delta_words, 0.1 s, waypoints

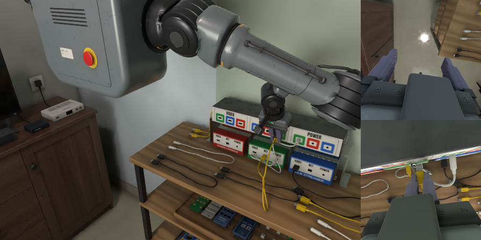R 320 542 878, 25 91 32, 79 -1 -61, 14. L -279 345 1256, 0 100 0, 80 0 -60, 94. Base. Camera 704, -2 46 89, 100 5 0

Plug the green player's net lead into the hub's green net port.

R right 5 up 1 away 8 close 14 L right 1 B501500500
